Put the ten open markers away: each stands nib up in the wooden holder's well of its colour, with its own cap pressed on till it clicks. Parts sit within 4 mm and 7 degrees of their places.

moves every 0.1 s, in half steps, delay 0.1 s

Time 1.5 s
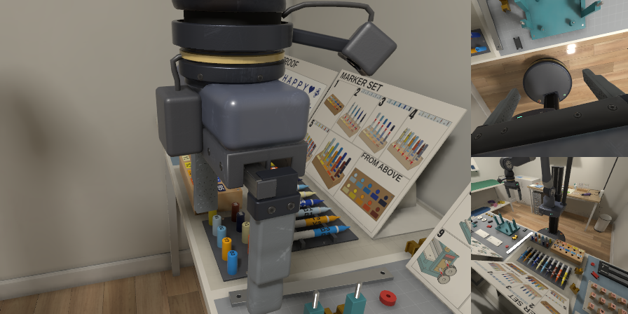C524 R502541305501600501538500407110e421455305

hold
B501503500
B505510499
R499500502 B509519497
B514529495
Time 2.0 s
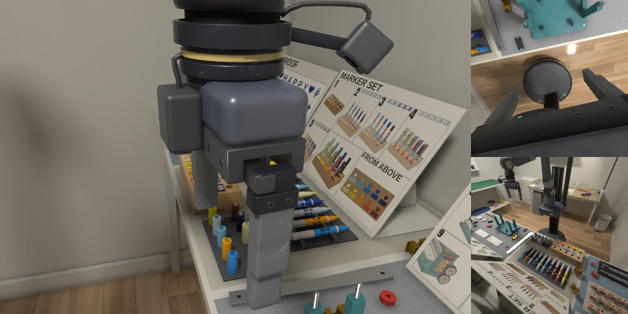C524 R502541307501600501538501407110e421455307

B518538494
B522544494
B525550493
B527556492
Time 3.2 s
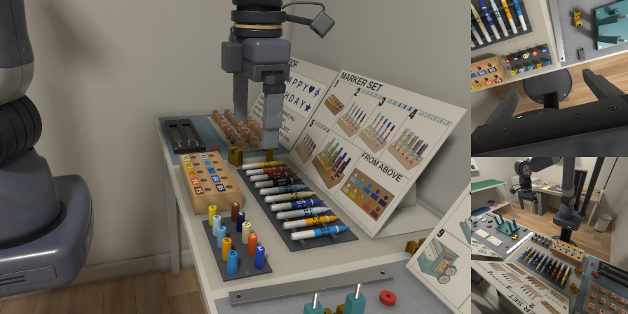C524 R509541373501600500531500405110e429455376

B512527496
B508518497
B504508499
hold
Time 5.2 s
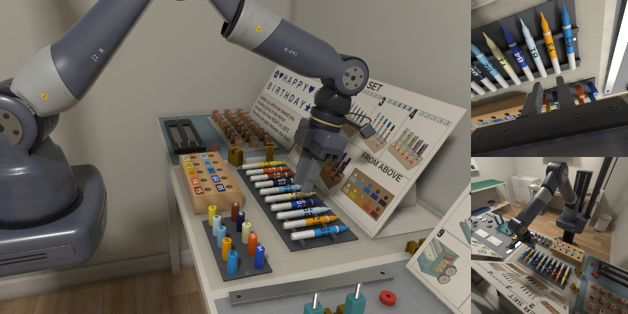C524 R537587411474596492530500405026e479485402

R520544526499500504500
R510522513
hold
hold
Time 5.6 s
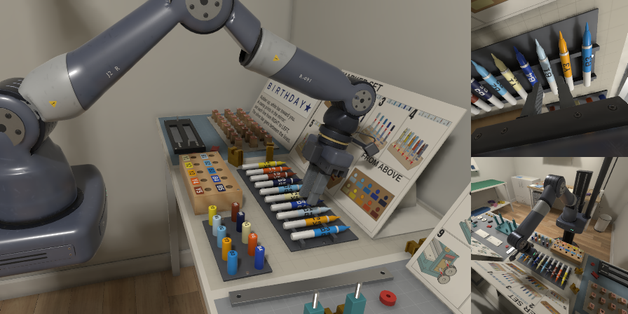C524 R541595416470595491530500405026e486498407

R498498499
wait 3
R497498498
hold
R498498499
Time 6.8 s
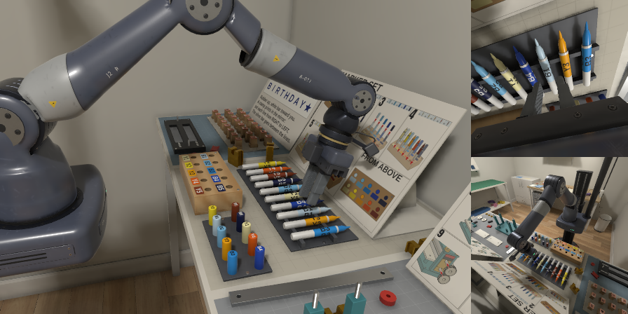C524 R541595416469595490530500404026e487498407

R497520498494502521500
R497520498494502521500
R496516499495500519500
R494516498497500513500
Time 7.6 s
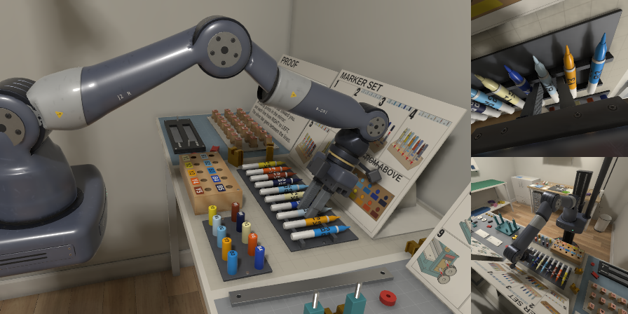C524 R541604416452587486529500404026e494516409

hold
R498498499500500500474
hold
hold
hold
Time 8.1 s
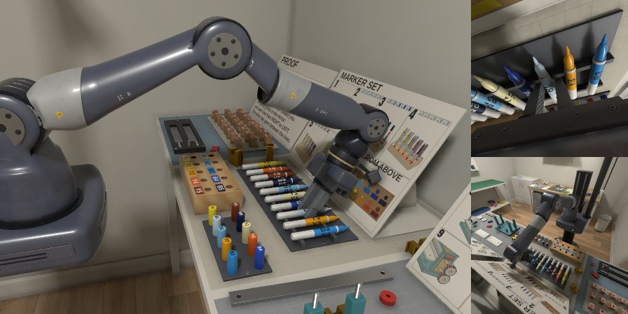C524 R541604416452587486529500404016e494516409

hold
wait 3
R499480502
R497464507501498496500
R488462521506496487500
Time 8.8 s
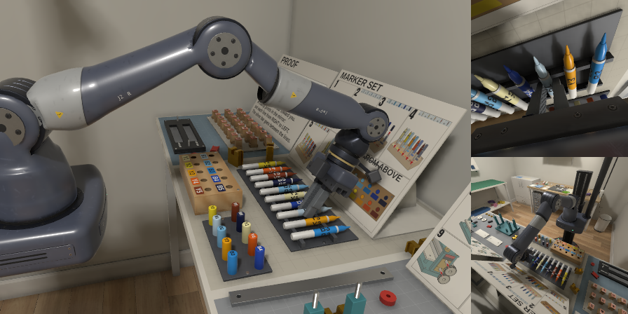C524 R541603416452587486529500404014e494515409

R480468538509494479500
R473470550512492472500
R468472556516490467500
R464474558516490467500
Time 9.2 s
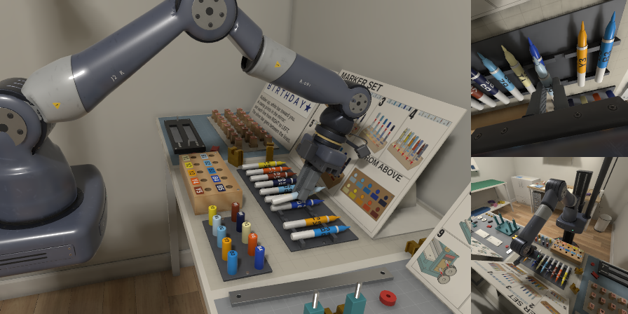C524 R537596423466593489533501406014e486498411

R462474557516490467500
R461474556516490467500
R462472554515490466500
R462472554516492467500
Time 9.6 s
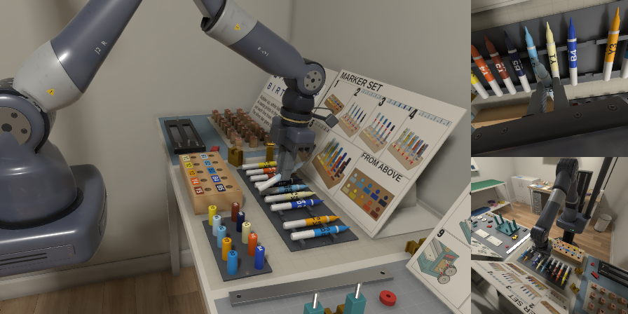C524 R529590436491600500541503409014e471480413

R460472553517490465500
R459472552516490467500
R459472552516490467500
R457472550519490467500
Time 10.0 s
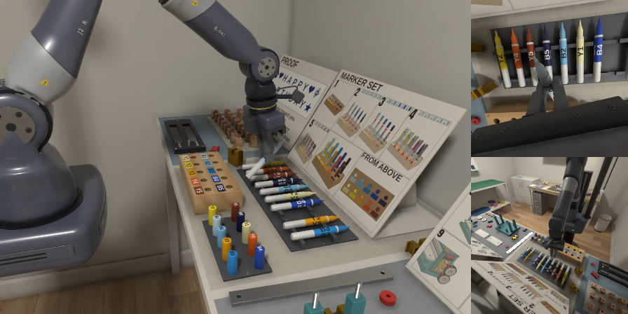C524 R520584448516598512548503412014e456468414

R456472549519490467500
R455472546518490468500
R453474547519488469500
R452480544521488471500
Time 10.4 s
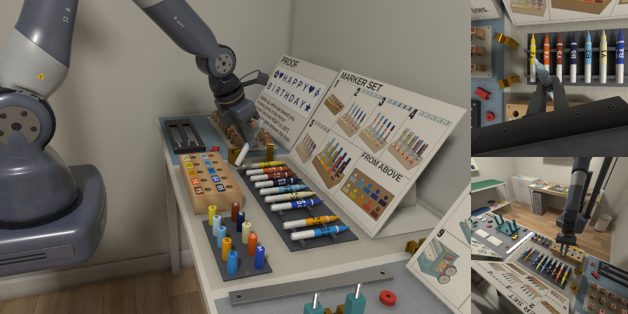C524 R510579459538588527555501416014e443462413

R452484541521488471500
R449488538521486471500
R446494539522484472500
R444500538524482473500
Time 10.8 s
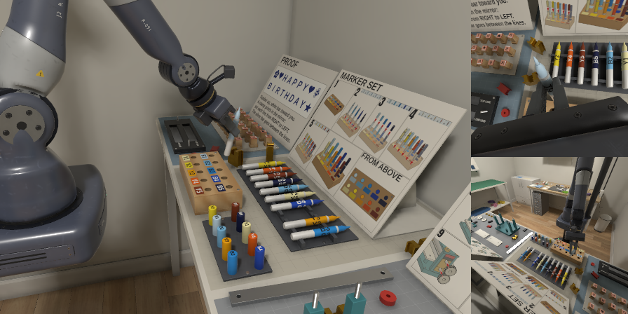C524 R500575467553573543563500422014e436459414

R448504533523484475500
R458504523519486479500
R470504515514490486500
R485502506508494493500
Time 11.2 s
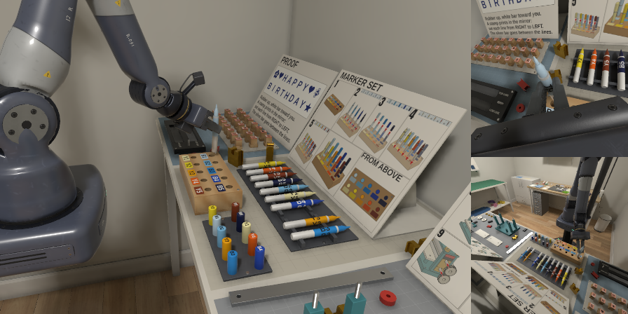C524 R489576474559554560571500430014e439463422

R494500501
hold
hold
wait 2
R501500498
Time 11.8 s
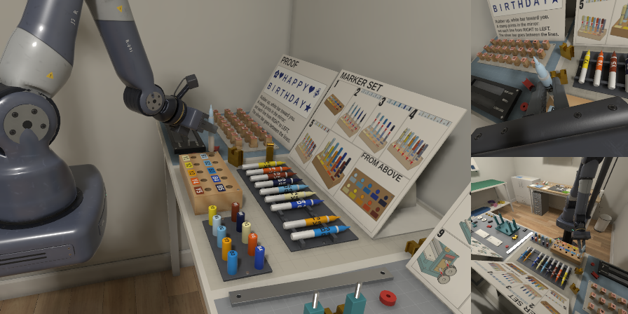C524 R487576475559551563573500432014e440464424

hold
R501500498
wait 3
R498506496
R497514495
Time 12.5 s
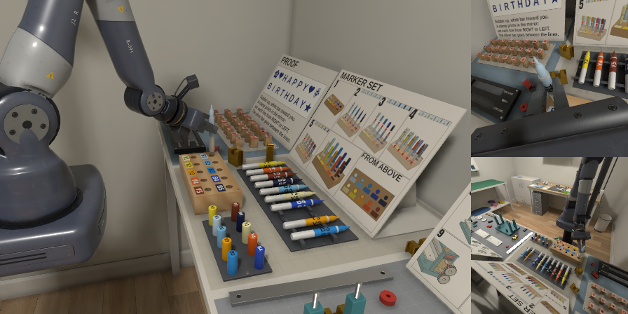C524 R487577475559550563573500432014e440464424

R498520496
R500522497
R500530497
R500540497
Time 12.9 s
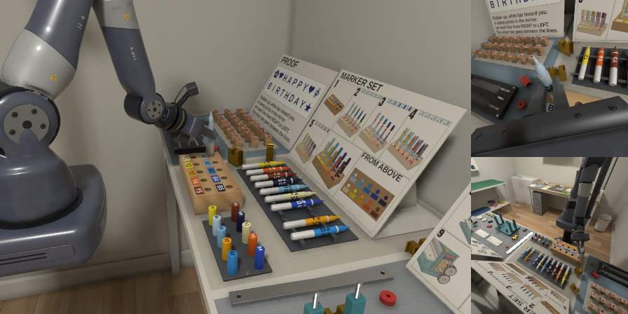C524 R487581474559551563573500432014e444467428

R500540500
R500530500
R498518499
R500504497
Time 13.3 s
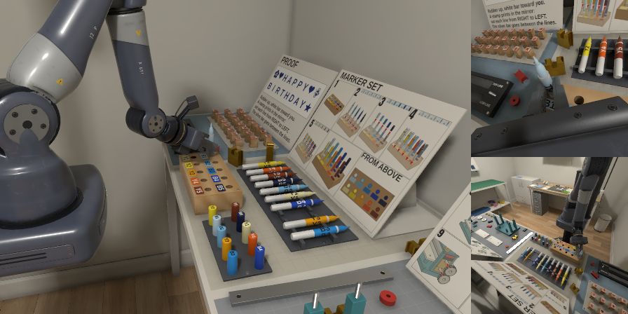C524 R487589475559551563573500432014e450475435

hold
hold
R498500499500500500512
hold
hold
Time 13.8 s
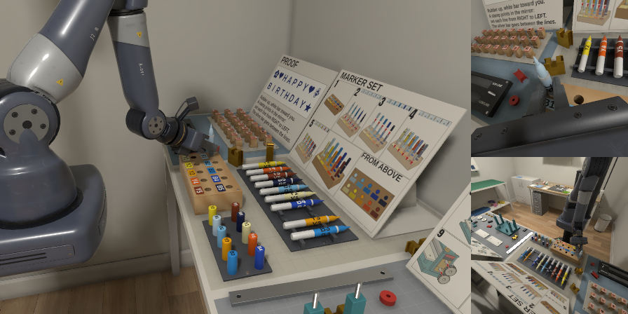C524 R487589474559550563573500432019e451475436

hold
R500496497
R492486488
R485478478499502502500
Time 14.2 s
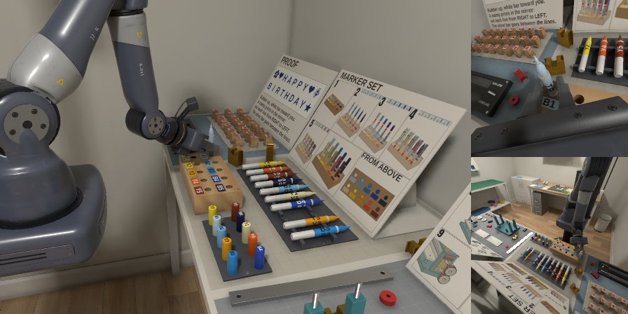C524 R487589474559550563573500432026e451475436

R488482470493504509500
R498494468488508516500
R507504465483512522500
R520508465479514527500
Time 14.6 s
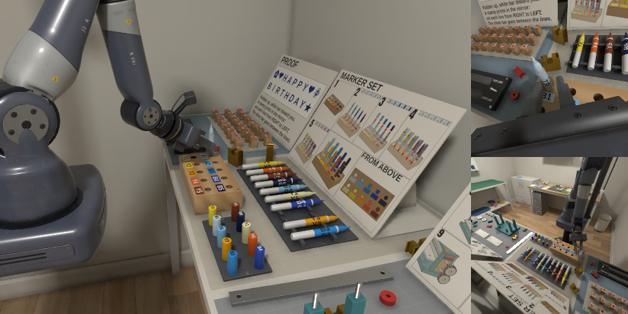C524 R485586469558557559571501430026e446469429

R533508468479514527500
R544508474479516527500
R552506477480516528500
R553504478480514528500
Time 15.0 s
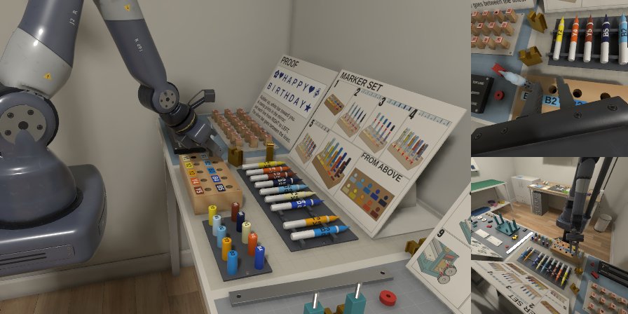C524 R492588463550576542562502422026e443464420

R554506474479514529500
R552508473481514531500
R551510472482512529500
R550510473482512532500
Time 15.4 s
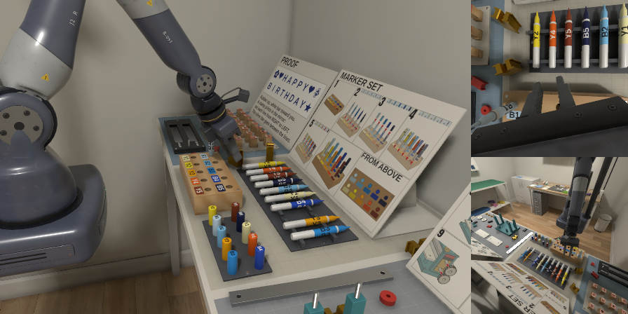C524 R503590458535590526553503415026e447465418

R548510472482512532500
R547510471483512530500
R547510471485512532500
R547508471485512532500
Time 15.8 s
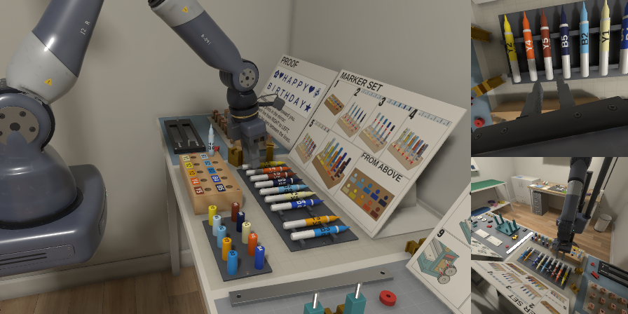C524 R514592453514598511545503411026e457471419

R547508471485510532500
R545506469484510533500
R545506469484512533500
R541506471485512529500
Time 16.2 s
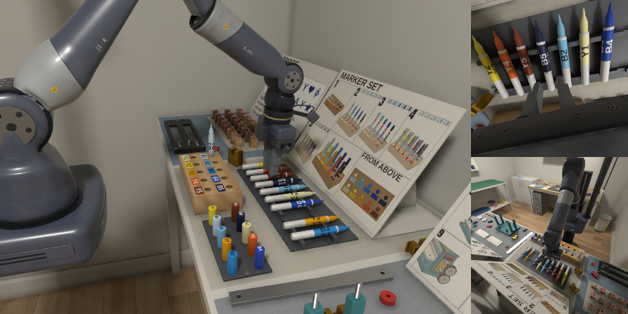C524 R525594447490600499537503407026e471483420

R533504475488508524500
R522502482492506517500
R510500488495504509500
R501500496
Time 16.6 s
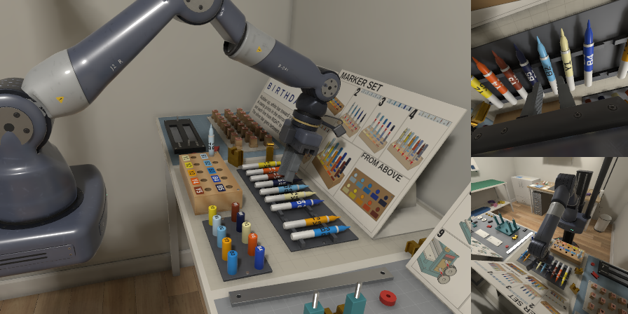C524 R533595442472595491530500405026e482496420

hold
hold
hold
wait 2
R498498499
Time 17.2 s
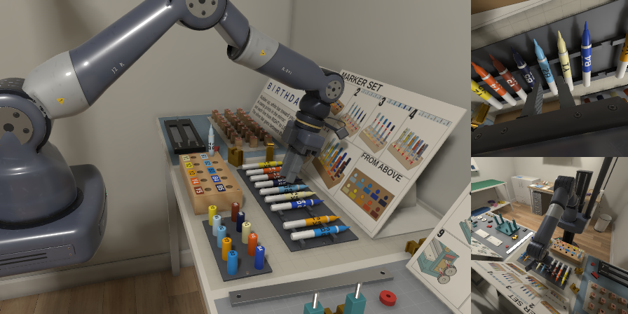C524 R533595442470595491529500404026e482497420

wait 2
R498502499499500504500
R498508499497500510500
R498516499495500519500
R497520500494500523500
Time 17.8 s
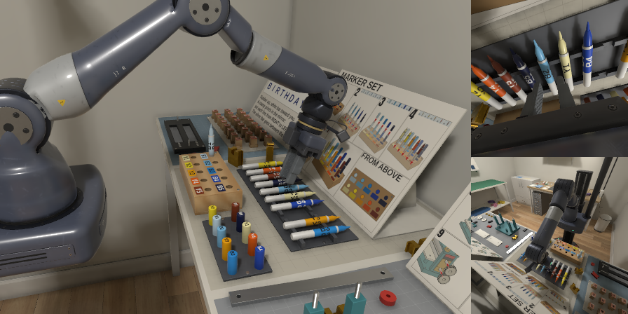C524 R533597442465593489529500404026e484500420

R497518500494500521500
R496514499496500515500
R497520498498500509500
R497524498
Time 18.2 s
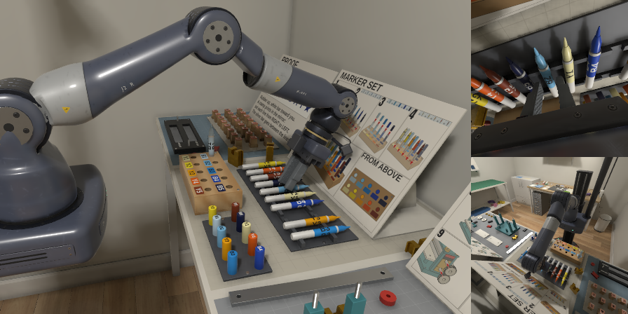C524 R533601442453587486529500404026e489512422

R498516499
hold
R498500499
R498500499500500500474
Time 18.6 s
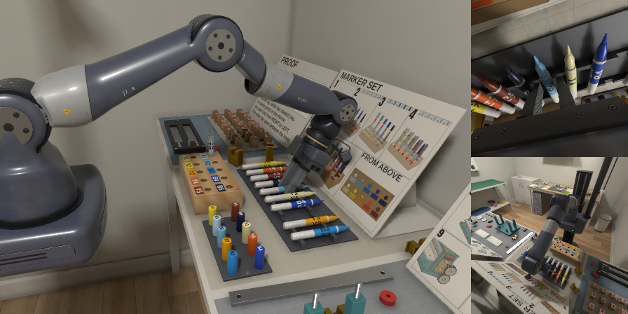C524 R533604442452586485529500404026e490516423

hold
hold
hold
hold
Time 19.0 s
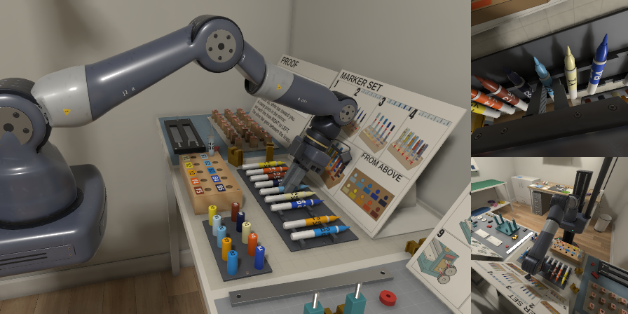C524 R533604442452586485529500404014e490516423

hold
R497480500501500498500
R496462502502500494500
R493460509506498487500
R486468517509494479500
R481472521512492472500
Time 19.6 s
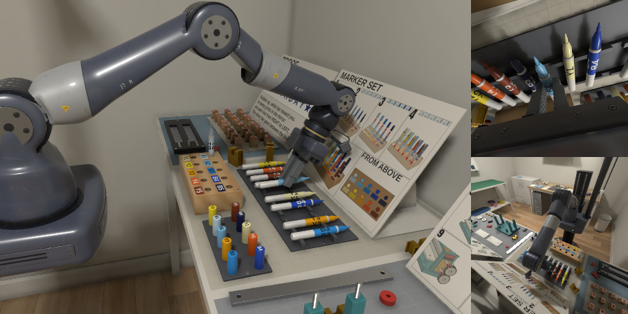C524 R532599443456589487530501405014e487508422

R477474522516492467500
R474474523516492467500
R474474523516492467500
R474474523516494467500
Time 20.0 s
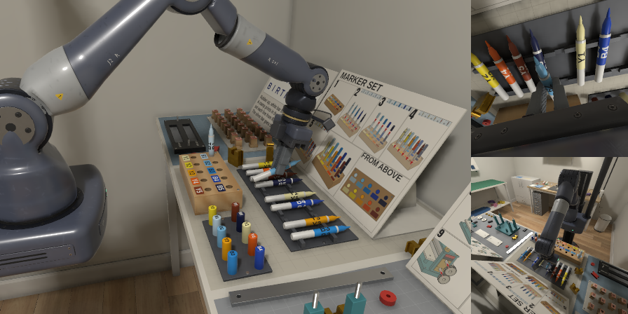C524 R527593448479598495536503407014e476489421

R473474522515494466500
R473474522515492466500
R471474523516492467500
R471472520516492467500
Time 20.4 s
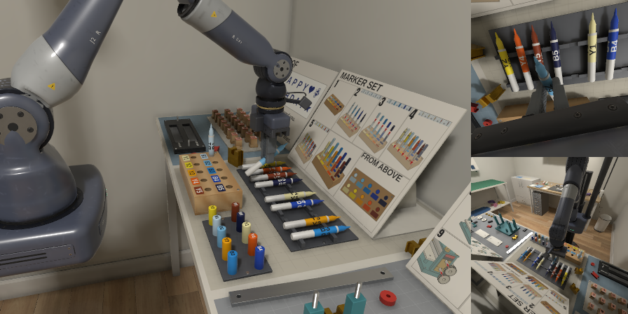C524 R521588453504600506542504409014e462475419

R469472519516492467500
R469472519516492467500
R467474519518492468500
R466474517518492468500
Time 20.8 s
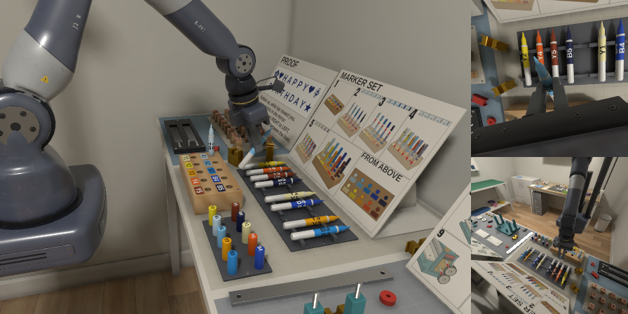C524 R515582458528594519548504412014e449465416

R465474515518490468500
R462478516518490468500
R458484515519490469500
R454490512519490469500
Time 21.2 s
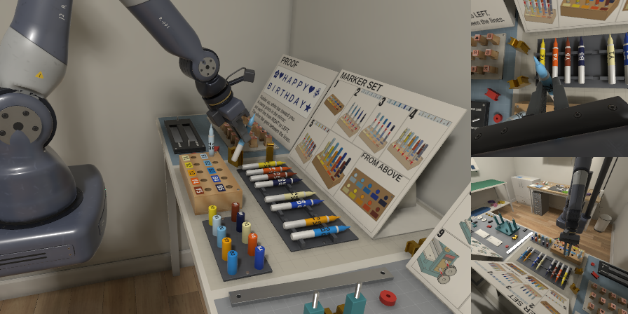C524 R507577461547582534555503416014e440460413

R453496511519488469500
R453500508519488469500
R451502504520488472500
R459500503517490478500
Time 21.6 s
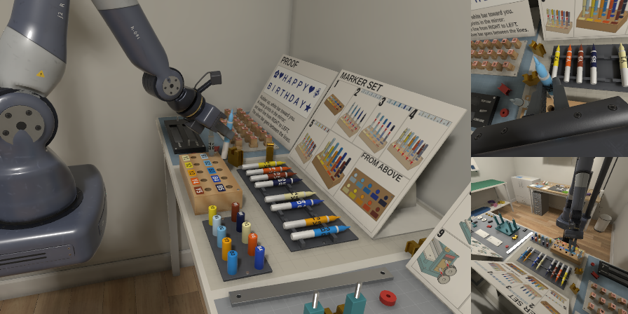C524 R497576463561563548562501421014e438460415

R470500502512492484500
R484500500507496491500
hold
hold
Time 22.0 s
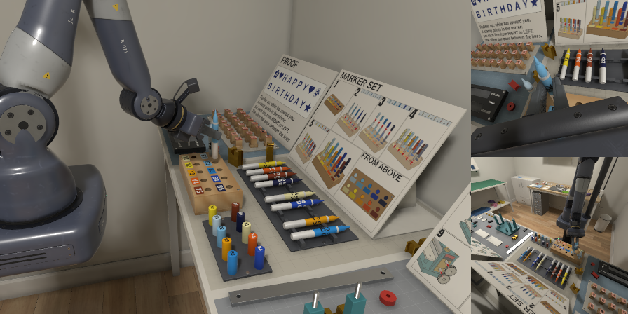C524 R490576463565550557566500425014e442463420

hold
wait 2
R501500498
hold
hold
